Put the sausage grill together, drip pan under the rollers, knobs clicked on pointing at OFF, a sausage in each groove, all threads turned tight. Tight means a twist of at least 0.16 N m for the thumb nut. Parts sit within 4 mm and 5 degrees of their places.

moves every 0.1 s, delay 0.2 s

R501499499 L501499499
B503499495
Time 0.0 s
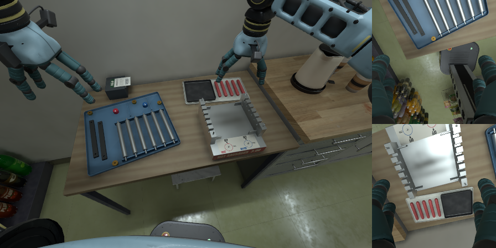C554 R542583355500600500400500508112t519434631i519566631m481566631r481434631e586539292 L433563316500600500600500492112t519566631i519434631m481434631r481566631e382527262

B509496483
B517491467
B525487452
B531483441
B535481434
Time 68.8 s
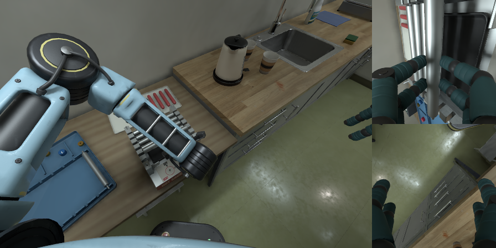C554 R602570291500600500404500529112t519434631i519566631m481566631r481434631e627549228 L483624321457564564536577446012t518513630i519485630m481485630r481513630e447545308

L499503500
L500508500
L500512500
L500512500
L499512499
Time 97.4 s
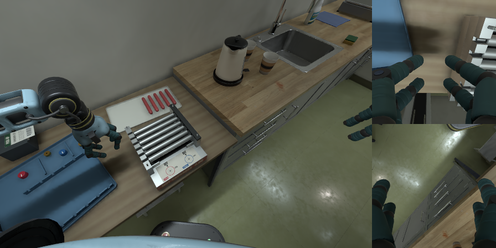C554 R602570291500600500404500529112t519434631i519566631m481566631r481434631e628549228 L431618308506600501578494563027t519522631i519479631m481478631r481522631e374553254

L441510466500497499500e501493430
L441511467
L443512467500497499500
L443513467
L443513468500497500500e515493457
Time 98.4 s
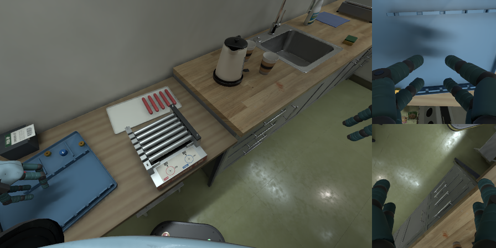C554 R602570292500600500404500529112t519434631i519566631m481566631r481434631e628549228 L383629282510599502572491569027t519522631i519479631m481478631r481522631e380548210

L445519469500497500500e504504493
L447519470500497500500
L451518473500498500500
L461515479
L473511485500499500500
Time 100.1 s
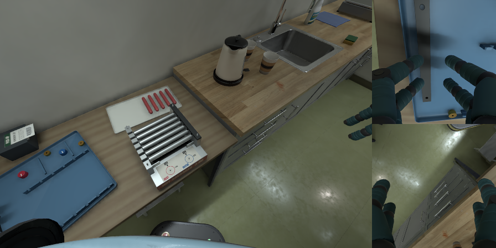C554 R602570292500600500404500529112t519434631i519566631m481566631r481434631e628549229 L350641263512599503568489573027t519522631i519479631m481478631r481522631e382550206

L499513498e498506501
L499516498e499508504
L500514499
L504511501
L509506502
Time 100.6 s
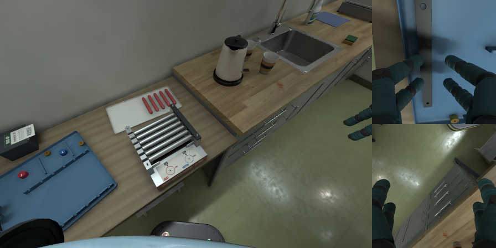C554 R602570292500600500404500529112t519434631i519566631m481566631r481434631e628549229 L350646263512599503568489573027t519522631i519479631m481478631r481522631e381553207

L513503503
L515502504
L510496503i500498501
L505491500500500501500
L501488496499500504500
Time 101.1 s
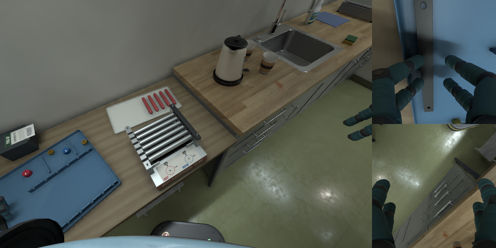C554 R602570292500600500404500529112t519434631i519566631m481566631r481434631e628549229 L354647265511599503568490573027t519522631i519479631m481478631r481522631e381552207

L500489494498500507500
L500491493497500508500
L501494494498500508500
L501496496
L500498497
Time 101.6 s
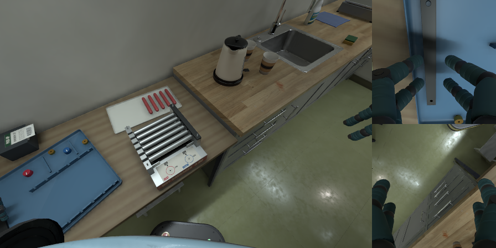C554 R602570292500600500404500529112t519434631i519566631m481566631r481434631e628549229 L354642262502600501569498573028t519522631i519478631m481478631r481522631e383548204

hold
hold
L500500500
L500501500
L500504500499499500500e499504501
L499508500499498500500
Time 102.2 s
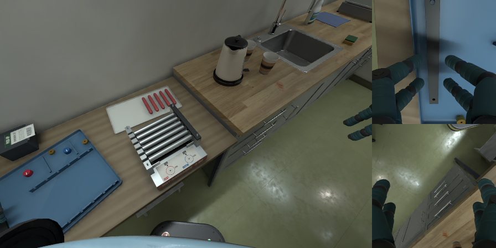C554 R602570292500600500404500529112t519434631i519566631m481566631r481434631e628549229 L354642262500600501569500573028t519522631i519478631m481478631r481522631e384547204

L499512500
L499514500
L500514500
L500512499
L500507499
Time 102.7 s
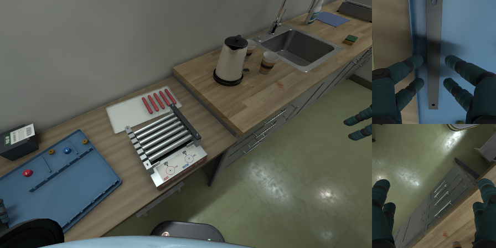C554 R602570292500600500404500529112t519434631i519566631m481566631r481434631e628549229 L354646262500600500567500574028t519522631i519478631m481478631r481522631e383548205

hold
L500501500
Lt500496500i500505500m500505500r500495500
hold
Lt500496500i500505500m500505500r500495500
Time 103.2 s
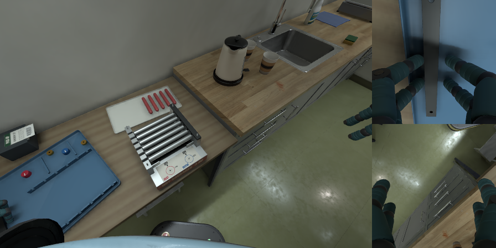C554 R602570292500600500404500529112t519434631i519566631m481566631r481434631e628549229 L354649262500600499567500574026t519521631i519479631m481479631r481521631e382549207

Lt500496500i500505500m500505500r500495500
Lt500496500i500505500m500505500r500495500
Lt500498501i500503500m500501500r500499500
Lt500498499i500505498m500505498r500495498
Lt500495498i500510496m500510496r500490496
Lt500494497i500512495m500512495r500488495
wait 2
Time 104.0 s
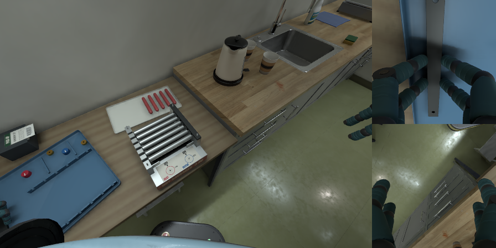C554 R602570292500600500404500529112t519434631i519566631m481566631r481434631e628549229 L354649262500600500567500574014t519516630i519485631m481485631r481515631e382549207

L500493500t500494498
L502485500
L508478503e506494490
L516476508500501500500e506494490
L530478516500502500500e503493496
L541481522500503500500e500493501
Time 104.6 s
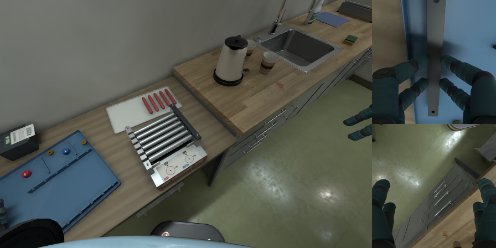C554 R602570292500600500404500529112t519434631i519566631m481566631r481434631e628549228 L356643263500600500568500574014t519516630i519485631m481485631r481515631e383548204

L550482526500503500500e498497505
L553482529500504500500e495499509
L555483529500504499500e492501514
L555483529500504499500e490503517
L555484529500504499500e488506522
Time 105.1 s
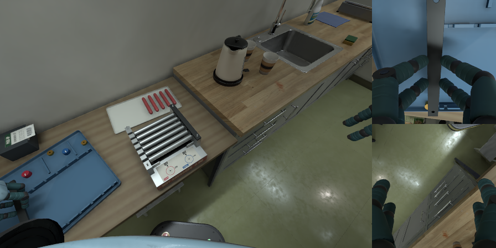C554 R602570292500600500404500529112t519434631i519566631m481566631r481434631e628549228 L377635274499600500571501570014t519516630i519485631m481485631r481515631e382546206

L555485529500504499500
L556486529500504499500
L556486530501504499500
L556487530501504500500
L556488529501504500500
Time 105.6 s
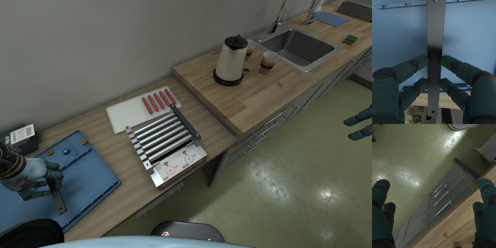C554 R602570292500600500404500529112t519434631i519566631m481566631r481434631e628549229 L401628288499600499575501566014t519516630i519485631m481485631r481515631e376548220

L556490529500504499500
L556491529500503499500
L556491529500503499500
L556491530501504499500
L556491529501504499500e518504571
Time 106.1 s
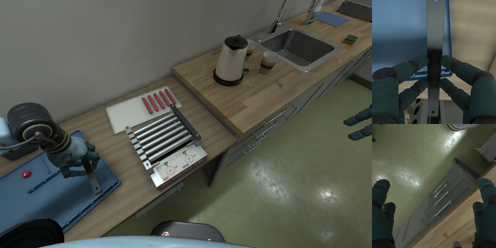C554 R602570292500600500404500529112t519434631i519566631m481566631r481434631e628549228 L426623301499600499579501562014t519516630i519485631m481485631r481515631e373553248

L556491529501504499500
L553492528501504500500
L548493525
L538494519500503499500
L527495514
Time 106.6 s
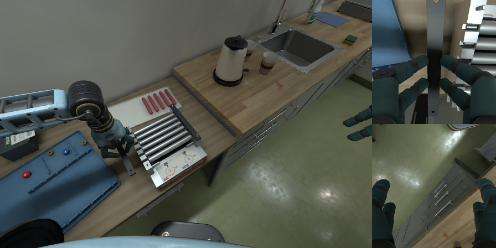C554 R602570291500600500404500529112t519434631i519566631m481566631r481434631e628549228 L449621313499600500582501557014t519516630i519485631m481485631r481515631e383555277

L514497507
hold
hold
hold
hold
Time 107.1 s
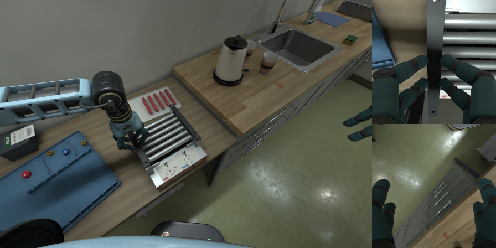C554 R602570291500600500404500529112t519434631i519566631m481566631r481434631e628549228 L457619317500600500583500556014t519516630i519485631m481485631r481515631e388555284

hold
hold
hold
L499500498
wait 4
L499501500
L499503500500499500500
L499504500
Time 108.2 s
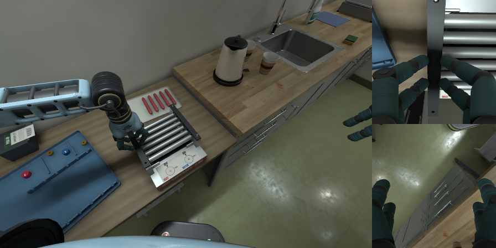C554 R602570291500600500404500529112t519434631i519566631m481566631r481434631e628549228 L456620317500600500583500556014t519516630i519485631m481485631r481515631e388556283

L500505500
L500505499
L500506499
L499506499
L499506499
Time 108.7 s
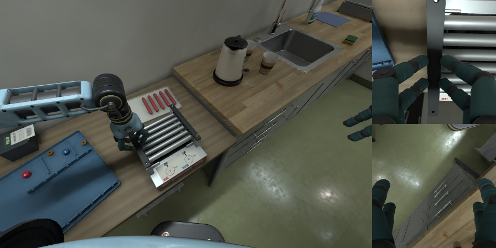C554 R602570291500600500404500529112t519434631i519566631m481566631r481434631e628549228 L456622317500600500583500556014t519516630i519485631m481485631r481515631e388556284

L499505499
L499505499t500495498i500508497m500508497r500492497
Lt500498499i500503499m500503499r500497499
Lt500501500i500499500m500499500r500501500
L500500499t500503500i500497500m500497500r500503500
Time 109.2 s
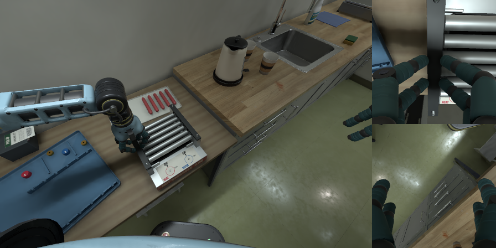C554 R602570291500600500404500529112t519434631i519566631m481566631r481434631e628549228 L456625317500600500583500556014t519516630i519485631m481485631r481515631e389557284

Lt500504500i500496500m500496500r500504500
hold
Li500497500m500497500r500503500
hold
Li500498500
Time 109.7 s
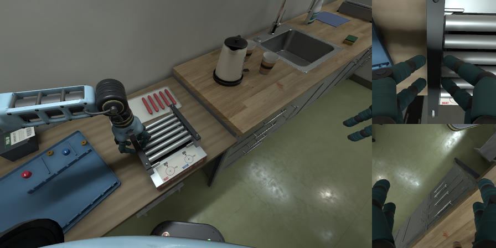C554 R602570291500600500404500529112t519434631i519566631m481566631r481434631e628549228 L456625317500600500583500556024t519520630i519481631m481480631r481520631e389557284

Lt500501501
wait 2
L499492499
L498484499
L490480497
L480482495499499499500t500505500i500494500m500494500r500506500
L464486492t500517500i500483500m500482500r500518500
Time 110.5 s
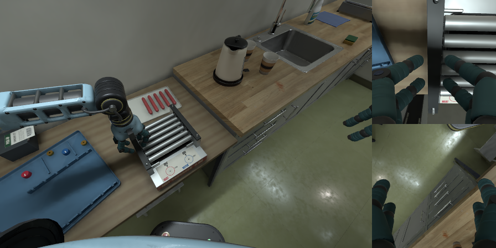C554 R602570291500600500404500529112t519434631i519566631m481566631r481434631e628549228 L456622317500600500583500556027t519521631i519479631m481479631r481521631e388556283

L451490489498498498500t500528500i500472500m500471500r500529500
L441495487498498498500t500535500i500464500m500464500r500536500
L437499486497497497500t500526499i500469499m500470499r500530499
L435504486497497498500t500517499m500481499
L436508486497497498500t500507499i500491499r500509499
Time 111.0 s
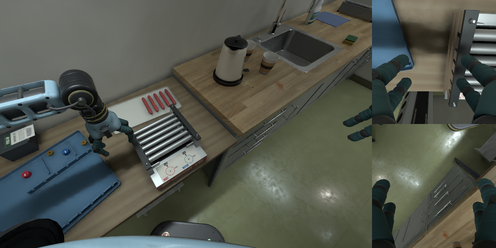C554 R602570291500600500404500529112t519434631i519566631m481566631r481434631e628549228 L438617314503600498581499558091t519555632i519448632m481447632r481553632e377554263

L436510486497498498500
L437511485497498498500
L436512486498498498500e497498462
L437513486498498498500e499499467
L437513486498497498500e500500473
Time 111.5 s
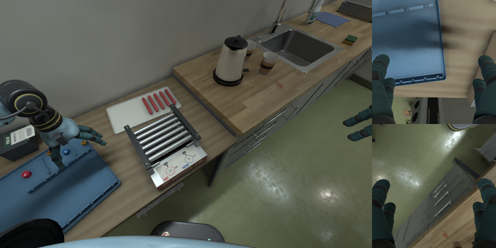C554 R602570292500600500404500529112t519434631i519566631m481566631r481434631e628550228 L410620308508599494579498561112t519566631i519434631m481434631r481566631e373552242

L437514486498497498500e500499480
L437515486498497498500e500500486
L437515486498498498500e500500492
L438516486498498498500e500501498
L438517486498498499500e499501504
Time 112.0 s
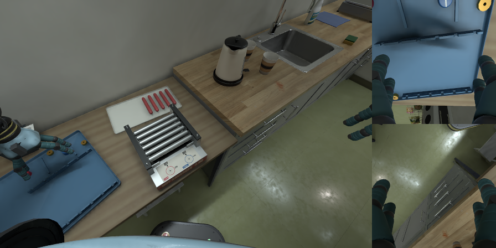C554 R602570292500600500404500529112t519434631i519566631m481566631r481434631e628549228 L382627302513599491576496565112t519566631i519434631m481434631r481566631e373552233

L438517486498498499500e499502511
L439517487498498499500e500503516
L442516488498497498500e500504522
L446515489e500506526
L457512491499498499500
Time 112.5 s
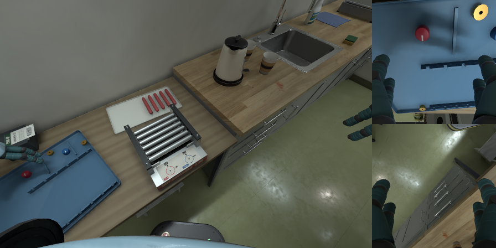C554 R602570292500600500404500529112t519434631i519566631m481566631r481434631e628549228 L355634296517598488574495567112t519566631i519434631m481434631r481566631e373553238

L470508494499499500500
L484504497
hold
hold
hold
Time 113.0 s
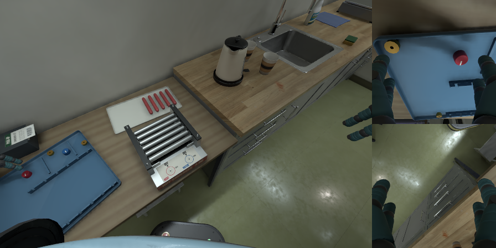C554 R602570292500600500404500529112t519434631i519566631m481566631r481434631e628549228 L340639293520597487572495569112t519566631i519434631m481434631r481566631e373555245

hold
hold
L502499500
hold
hold
hold
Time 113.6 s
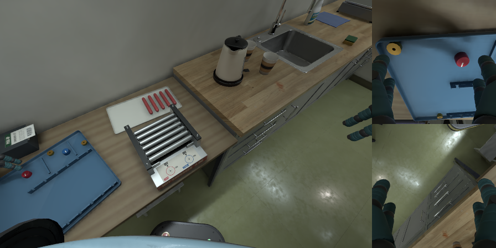C554 R602570292500600500404500529112t519434631i519566631m481566631r481434631e628549228 L340639293519597487572495569112t519566631i519434631m481434631r481566631e373555245

L501506499
L502512498
L502515498
L501513499
L503510500
L507506502
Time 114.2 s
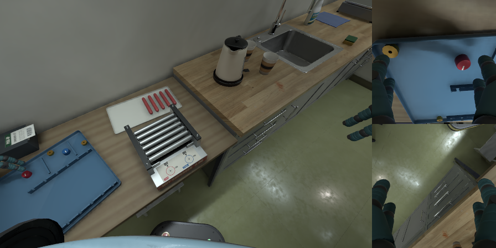C554 R602570292500600500404500529112t519434631i519566631m481566631r481434631e628549228 L340643293519597487572495569112t519566631i519434631m481434631r481566631e373555247

L512503502
L514500503
L515499504i500501500
L514498504
L508493501500500500500
